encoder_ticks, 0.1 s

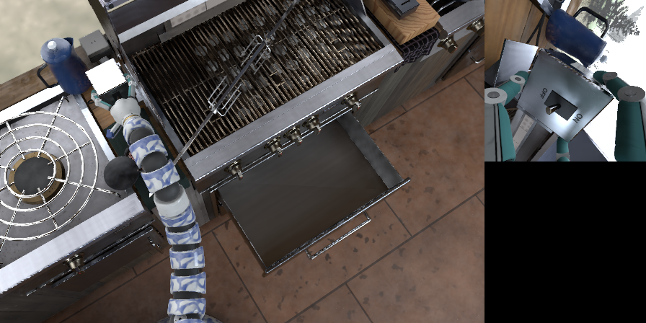R joints -56 23 22 18 35 -24 -7, 892 372 1094, 68 67 -29, 20 22 96, 109, tips 0 -69 147, 54 24 148, -55 23 148. Torso joints 315. Camera 334 -166 2313, 32 7 -94, 23 -97 1
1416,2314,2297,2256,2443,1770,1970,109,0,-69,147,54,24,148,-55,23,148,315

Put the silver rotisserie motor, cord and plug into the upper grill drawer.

1411,2322,2297,2255,2436,1769,1960,94,0,-32,147,7,5,137,-8,4,138,316
